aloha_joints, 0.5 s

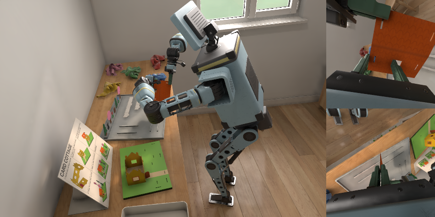R joints 137 39 -110 125 -76 46 74, 401 -45 194, 3 50 -87, -10 87 49, 5. L joints 99 32 -78 95 -63 47 42, 506 -31 184, -7 -87 -50, 2 50 -87, 60. Torso joints 417. Base. Camera -99 1396 1036, 30 -77 -57, -95 -30 -10
[1.726, 0.559, -1.356, 1.664, -1.098, 0.817, 0.740, 0.54, 2.399, 0.684, -1.914, 2.180, -1.323, 0.811, 1.299, 0.04, 0.417, 0.000, 0.000, 0.000]

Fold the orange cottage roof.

[1.731, 0.560, -1.354, 1.667, -1.097, 0.819, 0.744, 0.45, 2.285, 0.798, -1.865, 2.116, -1.324, 0.886, 0.228, 0.07, 0.415, 0.000, 0.000, 0.000]
